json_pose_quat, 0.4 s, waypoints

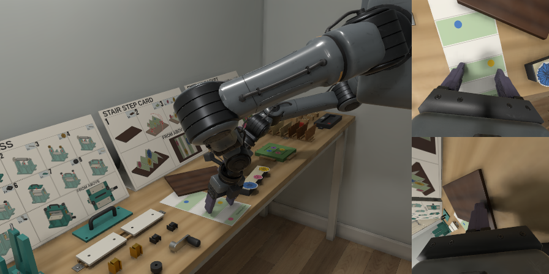R 550 16 824, 41 53 -74, -45 -59 -67, 0. L 429 204 817, 37 -13 -92, -33 -94 0, 70. Base. Camera -124 979 1396, 57 -74 -35, -80 -60 -3
{"right": {"position": [0.550, 0.016, 0.824], "rotation": [0.342, -0.883, 0.300, -0.116], "gripper": 0.000}, "left": {"position": [0.429, 0.204, 0.817], "rotation": [0.034, 0.965, -0.165, 0.199], "gripper": 0.070}, "base": [0.000, 0.000, 0.000]}

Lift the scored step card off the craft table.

{"right": {"position": [0.547, 0.016, 0.821], "rotation": [0.339, -0.884, 0.302, -0.114]}, "left": {"position": [0.384, 0.224, 0.807], "rotation": [0.033, 0.966, -0.171, 0.189]}, "base": [0.000, 0.001, 0.000]}
